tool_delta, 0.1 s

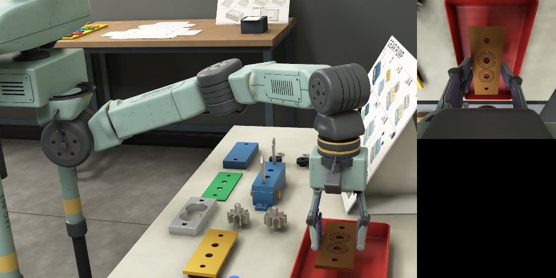R 176 486 854, 0 100 0, 95 0 -31, 56. Base. Camera 1406, -2 34 94, 100 7 0

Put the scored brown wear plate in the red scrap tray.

R501500500500500500490 B500500500
